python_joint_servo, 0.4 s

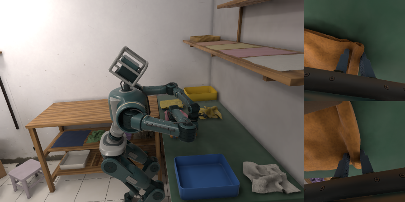R joints 85 35 -93 129 -98 79 -81, 315 -55 17, 1 16 -99, -8 -98 -16, 25. L joints 93 -4 -101 75 94 -88 -106, 441 -64 18, 1 15 -99, -8 -99 -15, 25. Torso joints 265. Base. Camera 100 -1181 723, 6 93 -36, 99 -10 -7
right.servo_j([1.483, 0.605, -1.626, 2.244, -1.716, 1.376, -1.415])
right.gripper.move(0.025)
left.servo_j([1.626, -0.065, -1.765, 1.309, 1.637, -1.541, -1.857])
left.gripper.move(0.025)
torso.move(0.265)
base.move(0.000, 0.000, 0.000)

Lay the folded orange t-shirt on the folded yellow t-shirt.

right.servo_j([1.479, 0.587, -1.630, 2.232, -1.716, 1.379, -1.409])
right.gripper.move(0.015)
left.servo_j([1.623, -0.053, -1.767, 1.318, 1.633, -1.537, -1.859])
left.gripper.move(0.015)
